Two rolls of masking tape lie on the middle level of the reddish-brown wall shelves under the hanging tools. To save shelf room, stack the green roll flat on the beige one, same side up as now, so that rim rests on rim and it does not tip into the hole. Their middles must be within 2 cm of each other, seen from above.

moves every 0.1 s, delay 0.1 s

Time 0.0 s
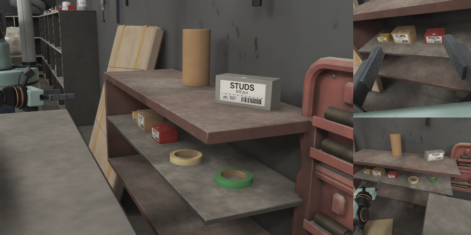C514 R414555548571507570570502429080e347460516

hold
R511503498499501501500
R528508494497503503500
R547515489496506505500
R560520485495509506500
R566523481495511506500
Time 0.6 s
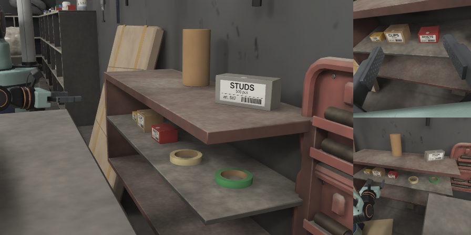C514 R425559546574512567567503426080e352462517

R568525478495513506500
R568528476496515505500
R568530474496516504500
R566531472497517504500
R566531471498519503500
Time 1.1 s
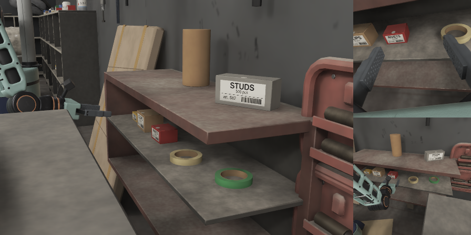C514 R451569537583520552552502415080e363471517

R564532469498520503500
R564533467499521503500e526538503
R562534465499522503500e527539505
R562533464500523503500
R561532463500524502500
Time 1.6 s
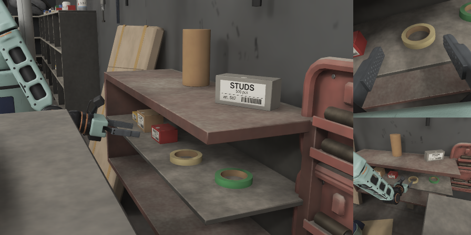C514 R476581525593524528528502404080e373486518

R560532461501524502500
R560530461501524503500
R558529460501525503500
R558525460502525504500
R557523461502525504500
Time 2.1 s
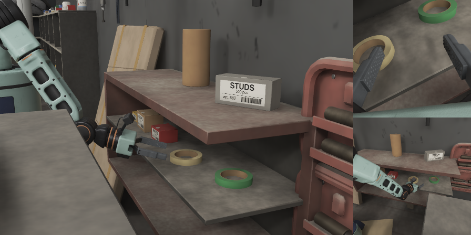C514 R497592512597526502501504400080e382499522

R556519461503525505500
R556515462503525505500
R553511464503524506500
R549507467504522506500
R538504476503517505500
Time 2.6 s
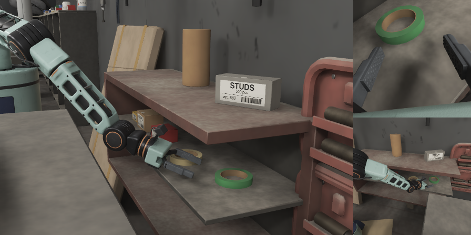C514 R519599497590533473469506405080e396514535

R524501486
hold
hold
R501500499500501500500
hold
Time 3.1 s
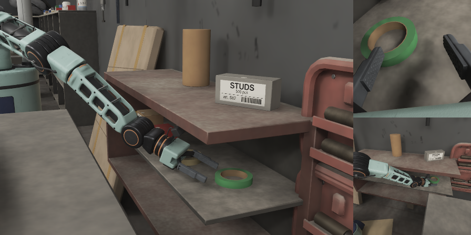C514 R526599493586536463458507410080e404523546

hold
R502503498501500501500
R506508496502500503500
R506511495502500504500
hold
R497505498
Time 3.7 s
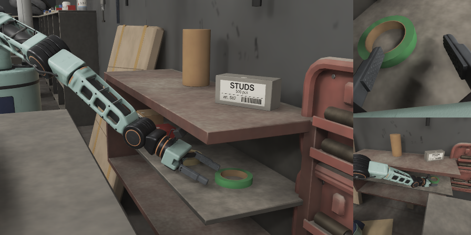C514 R528601492585539464458508410080e404529549

R490503500500499501500
R481503502500497501500
R472503503500495501500
R465503505500494501500
R460502506500493502500
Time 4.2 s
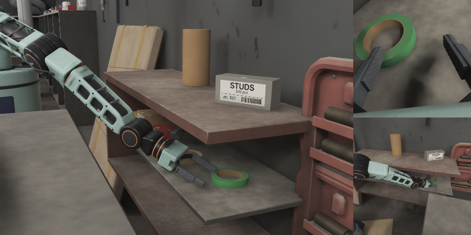C514 R523601492586539466460508409080e400520541

R457503507500492502500
R455503507500491502500
R456503507500491501500
R459503506500492501500
R468502505500494501500
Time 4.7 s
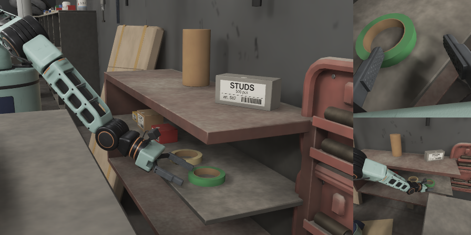C514 R507601494588540475470508405080e389509528

hold
hold
R496502501
hold
hold
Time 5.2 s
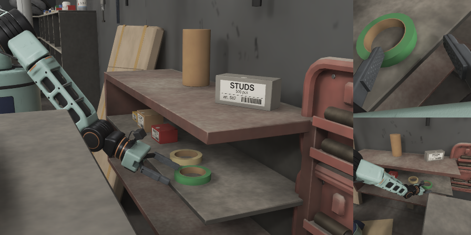C514 R501601495589540479473508404080e386507525

R499502501499499501500
R501499500497499499500
R503496499494498497494
R509494498492498496500
R516493496492497496480
R522495496494498497500
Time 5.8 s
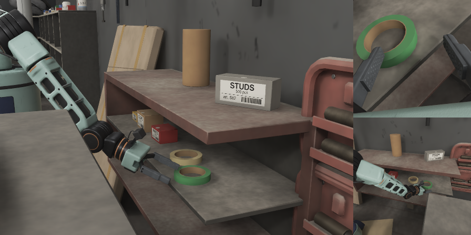C514 R502600495591536478475504403080e387509526

R526499494496499498465
R528501494
R530502494
R527506494501500502500
R524510495502500505500
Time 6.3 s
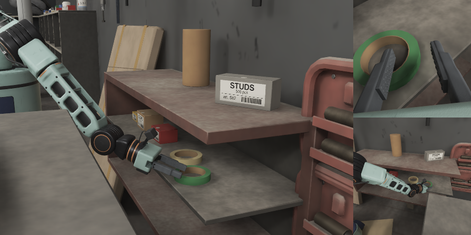C514 R512600493592533478477500403045e392517532

R517516496502500508500
R512517497502500509500
R506513497
R503508498501501504500
hold
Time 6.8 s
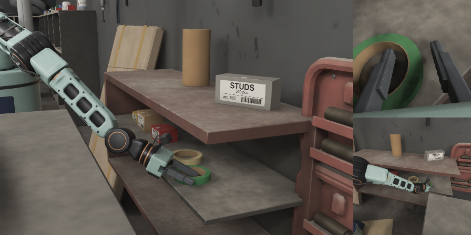C514 R518605492589541479477500403045e396523538

R501501500500501501460
R500500500500500500460
R500500500500500500460
R500500500500500500460
R500500500500500500476
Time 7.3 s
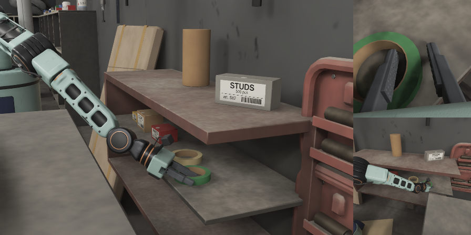C514 R518605491588542479477500403020e397524538

hold
R501499501
R501493508500496500500
R501487514500494500500
R500486514500494500500
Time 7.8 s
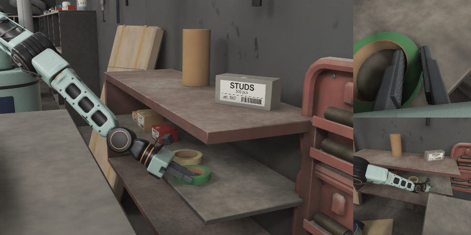C514 R518605492588542480478500402019e397524538

hold
R500496505
hold
hold
hold
hold
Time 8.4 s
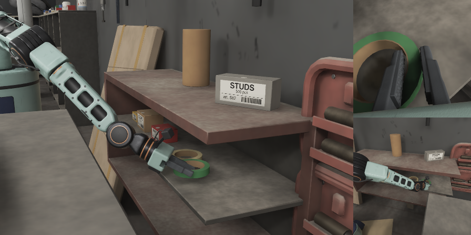C514 R518602495589542484482500402019e396519536

hold
R500495517501499500500
R500491534
R499490551
R497492558501498500500
R495496561
R494498558500497500500
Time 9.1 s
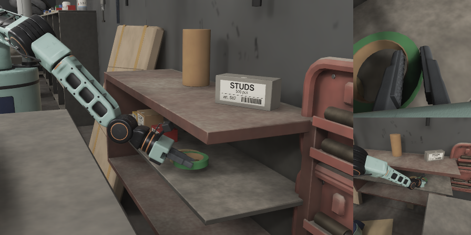C514 R518599510590542486484501401019e398507536

R495499553500497501500
R495501544499497501500
R497503530
R499505516
R500506507
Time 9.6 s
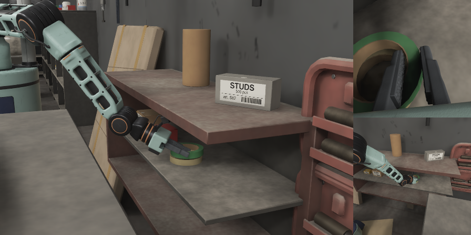C514 R515599528590543489487500401019e403500540

R500505503
R500504501
hold
hold
hold
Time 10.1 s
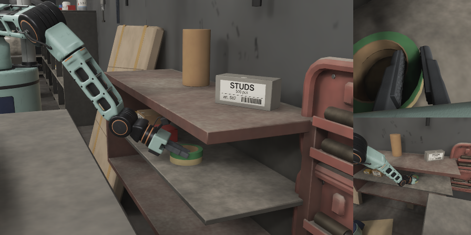C514 R515601529590543489488500401019e403501540

R500501500500500500525
hold
hold
hold
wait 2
R500497500501501498500
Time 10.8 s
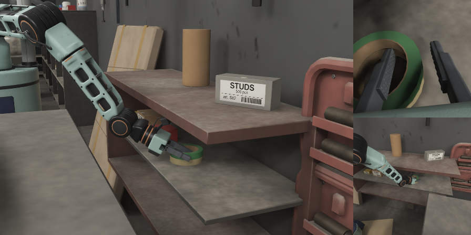C514 R515601529590543489488501401044e403501540

R498493500502502494500
R494488500503503490500
R488485501504504487500
R479484502504504486500
R467484503503503488500
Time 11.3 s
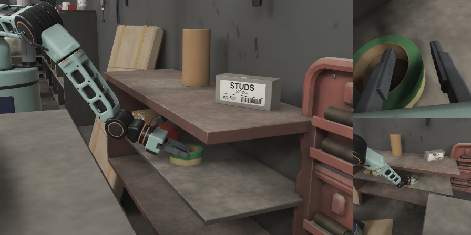C514 R513598529593534487485505401044e401502538

R456485504501501492511
R446485505499500497500
R439490507497498501536
R435496508496497504500
R435503509495496506500
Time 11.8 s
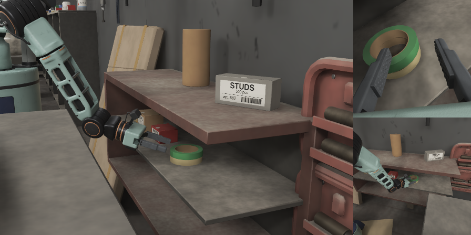C514 R495592530595527486484506402068e393495531

R438507509496496506500
R451508508497497505500
R469506506
R485504503
R495502501499499501500
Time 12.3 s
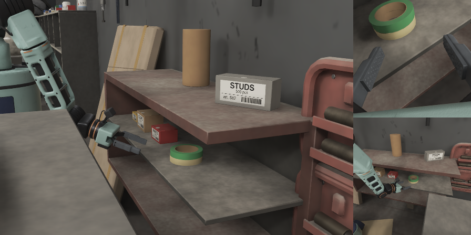C514 R475594533594533489487501401080e386487526

hold
R500500500
hold
hold
hold
